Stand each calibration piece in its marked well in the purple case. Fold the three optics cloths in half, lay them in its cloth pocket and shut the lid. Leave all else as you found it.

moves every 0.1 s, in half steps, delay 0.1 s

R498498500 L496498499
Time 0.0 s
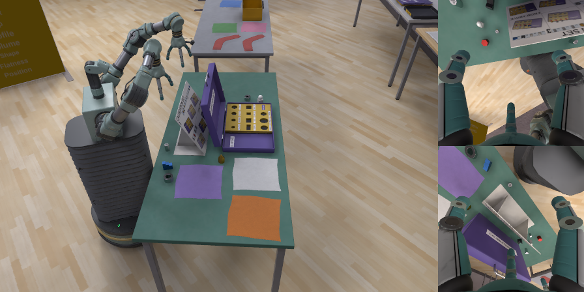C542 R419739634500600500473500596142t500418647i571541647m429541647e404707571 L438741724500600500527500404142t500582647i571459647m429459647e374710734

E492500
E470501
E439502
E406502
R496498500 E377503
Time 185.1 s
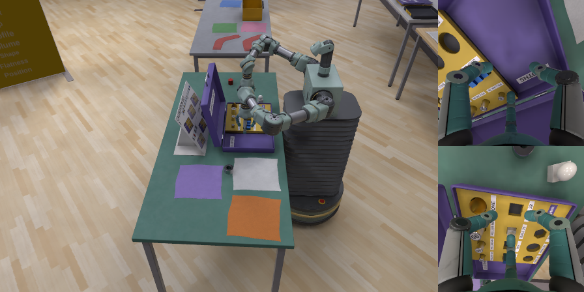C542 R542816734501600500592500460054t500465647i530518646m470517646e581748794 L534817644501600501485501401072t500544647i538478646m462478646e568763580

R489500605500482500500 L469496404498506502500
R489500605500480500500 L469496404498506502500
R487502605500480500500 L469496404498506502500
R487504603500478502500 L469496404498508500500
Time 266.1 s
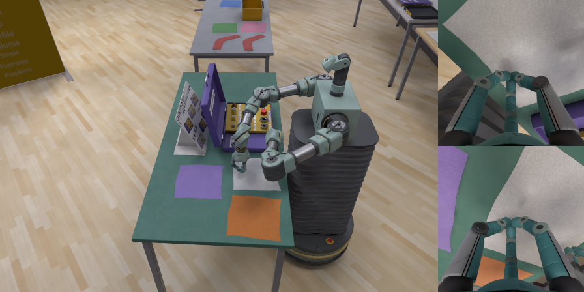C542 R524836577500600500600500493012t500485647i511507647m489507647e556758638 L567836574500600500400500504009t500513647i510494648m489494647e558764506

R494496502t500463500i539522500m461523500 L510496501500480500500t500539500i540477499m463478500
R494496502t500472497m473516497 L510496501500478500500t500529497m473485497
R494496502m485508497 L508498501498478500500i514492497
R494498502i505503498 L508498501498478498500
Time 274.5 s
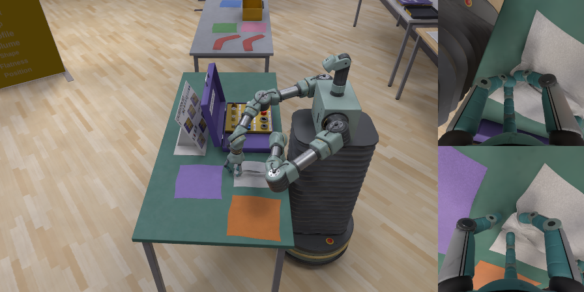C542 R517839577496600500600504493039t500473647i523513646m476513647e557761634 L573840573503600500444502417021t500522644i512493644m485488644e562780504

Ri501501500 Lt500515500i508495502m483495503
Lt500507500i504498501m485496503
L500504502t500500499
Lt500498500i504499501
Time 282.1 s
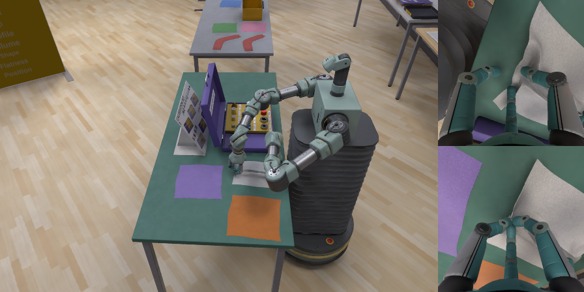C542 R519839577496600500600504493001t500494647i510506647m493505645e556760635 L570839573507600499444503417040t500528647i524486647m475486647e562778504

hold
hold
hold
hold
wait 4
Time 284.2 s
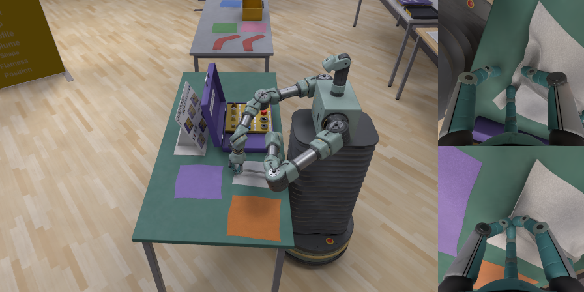C542 R519839577496600500600504493001t500494647i510506647m493505645e556760635 L570839573507600499444503417041t500529647i524486647m476486647e562778505

hold
hold
hold
hold
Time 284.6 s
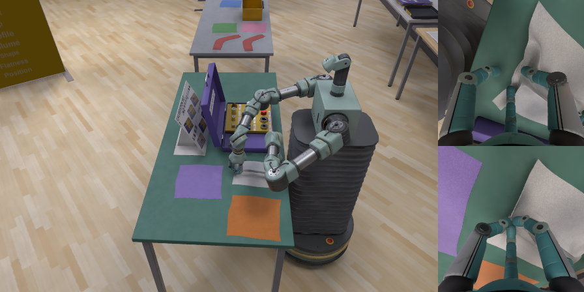C542 R519839577496600500600504493001t500494647i510506647m493505645e556760635 L570839573507600499444503417041t500529647i524486647m476485647e562778505

R502498504
R502492504 Lm499500500
R502486504
R502484504 Lt500499499
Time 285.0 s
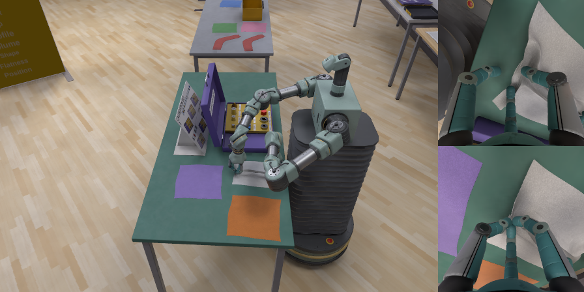C542 R519838577496600500600504493001t500494647i509506647m493504645e556759635 L570839573507600499444503417041t500528647i524486647m476485647e562778505

R502486502
hold
hold
Lt500499500
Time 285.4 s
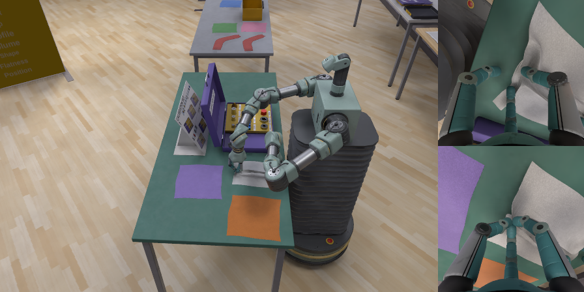C542 R519837577496600500600504493001t500494647i509506647m494505645e556758636 L570840573507600499444503417040t500528646i524486647m476486646e562778505

hold
Lm499500501
hold
Lt500499501
hold
L502500500
hold
L500500502m499501500
hold
L498500502
hold
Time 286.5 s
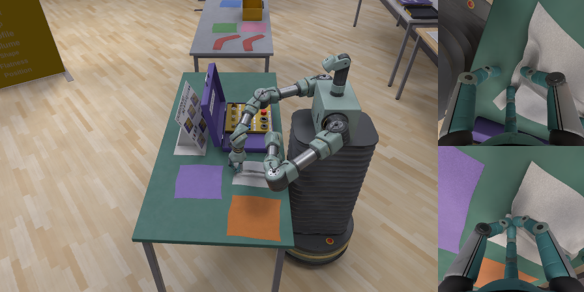C542 R519837577496600500600504493001t500494647i509506647m494505645e556758635 L570839573507600499444503417040t500527647i524486647m476485647e562778505

L496502502t500501500
L496500502
L494500502m499502501
Lt500502500m498502501
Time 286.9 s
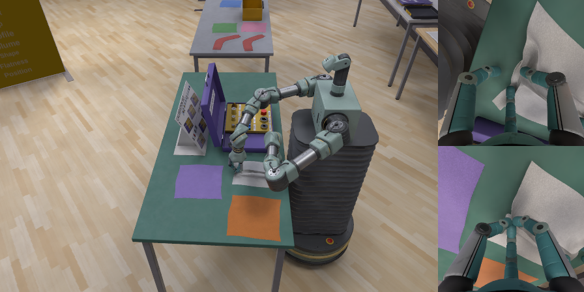C542 R519837577496600500600504493001t500494647i509506647m494505645e556758635 L569840573508600499444503417039t500526646i524486647m477485646e562778505

L496500502
L496500502
L496500502t500502500m496502501
L496500502m495502501
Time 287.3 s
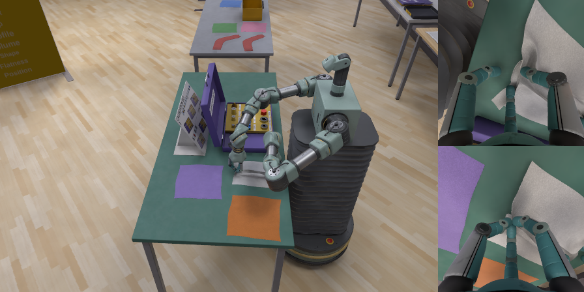C542 R519837577496600500600504493001t500494647i509506647m494505645e556758635 L568840573508600499444503417038t500527646i524486647m478486646e562778505

Lt500502501
Lm494502501
L498500500m493502501
Lm494501501
Lm494500501
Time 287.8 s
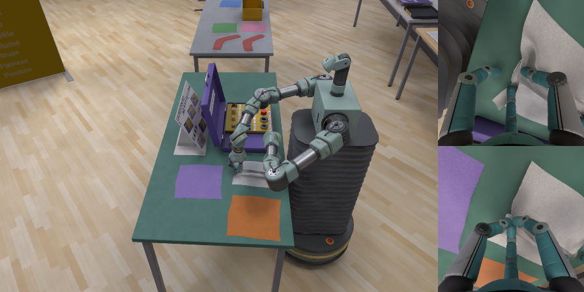C542 R519837577496600500600504493001t500494647i509506647m494505645e556758635 L568840573507600499444503417039t500527646i524486647m476487646e562778504

hold
Lt500503501
hold
Lm494500502
hold
Lt500504501
Lm494499502
hold
L500500502
R500496502
R496496502 Lt500503502
R492494503 Lm494498502
R490492503
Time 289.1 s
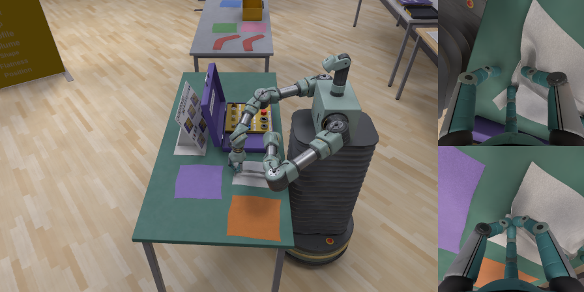C542 R518836577496600500600504493001t500494647i509506647m494505645e556758635 L568839573507600499444503417040t500528647i524486647m476487647e562778504

R490492503
R488492503 Lt500504501
R490494503
R488494503
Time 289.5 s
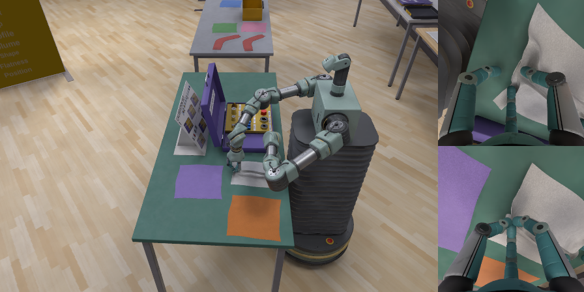C542 R516835577496600500600504493001t500494647i509506647m494505645e557758634 L568839573507600499444503417040t500528647i524486647m475487647e561778505

R490494503
R490492503 Lt500504500m495498501
hold
hold
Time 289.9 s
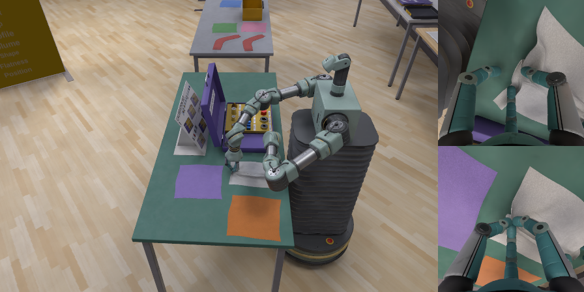C542 R514835577496600500600504493001t500494647i509506647m494505645e557758632 L568839573507600499444503417041t500529647i524486647m476486647e562778505

hold
Lt500501501m495497502
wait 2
R500498504
Lt500501500
hold
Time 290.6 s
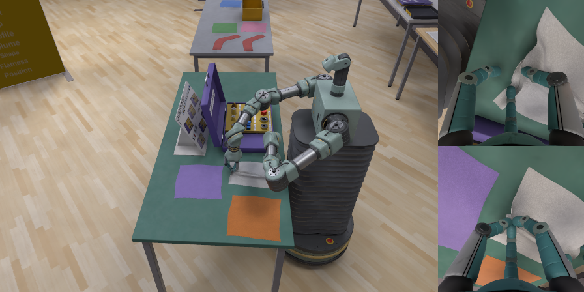C542 R514835577496600500600504493001t500494647i509506647m494505645e557758632 L568839573507600499444503417041t500529647i524486647m476486647e562778505

hold
L502496502t500507500i505497500m489495501
L502492502t500517500i513493500m480489500
L502486502t500518499i512493500m478488499
L502482502t500508500m483490499
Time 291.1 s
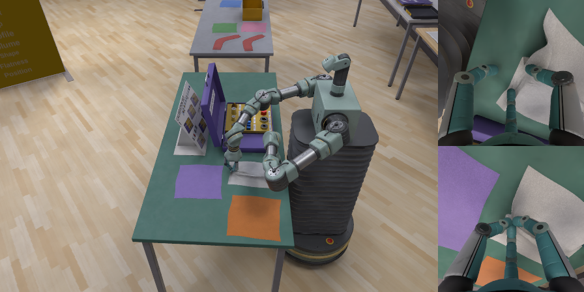C542 R513835578496600500600504493001t500494647i509506647m494505645e557758632 L568839573507600499444503417070t500544647i534481647m460478647e561777504

L502478502t500501500m499499499
L502478502t500497500i495503499m505502500
L500478502t500485497i480512494m522512496
L498480500t500474492i467519485m534519489
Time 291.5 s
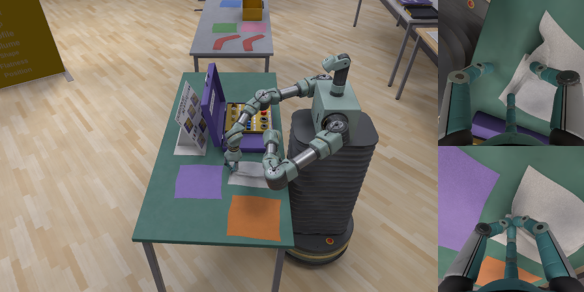C542 R513835578496600500600504493001t500494647i509506647m494505645e557758632 L568835573507600499444503417063t500541646i530483645m463478646e561775505

L496482500500500502500t500502501i507496501m500500501
L492484499
L490486501
L490490501502500502500i510494502
